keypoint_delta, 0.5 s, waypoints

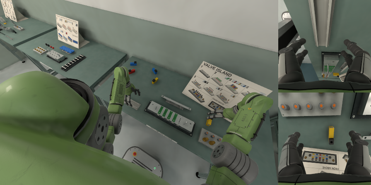R 535 662 228, 0 100 0, -86 0 52, 126, tips 18 -74 147, 18 74 147, -18 74 147, -18 -74 147. L -46 696 419, 26 95 -18, 51 2 86, 102, tips 18 59 147, 18 -58 147, -18 -59 147, -18 59 146. Base. Camera 762, 0 82 57, 100 0 0

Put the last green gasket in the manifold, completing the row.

R499500501i500500500m500500500r500500500 L391513552501501504495501498t500500500i500500500m500500500r500500500 B500500500
